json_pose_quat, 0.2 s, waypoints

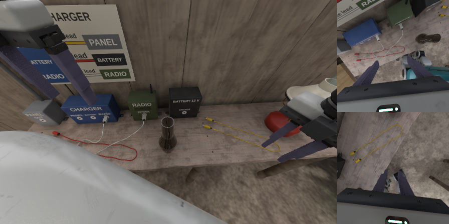R 381 -201 177, 0 0 -100, -63 -78 0, 37. L 236 334 312, 0 -1 -100, 20 -98 1, 103. Base. Camera 141 31 494, 60 26 -76, 40 -92 0
{"right": {"position": [0.381, -0.201, 0.177], "rotation": [0.001, 0.942, -0.335, -0.001], "gripper": 0.037}, "left": {"position": [0.236, 0.334, 0.312], "rotation": [0.007, 0.995, 0.100, 0.001], "gripper": 0.103}, "base": [0.000, 0.000, 0.000]}

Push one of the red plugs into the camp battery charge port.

{"left": {"position": [0.231, 0.364, 0.287], "rotation": [0.002, 0.986, 0.169, 0.000], "gripper": 0.063}}
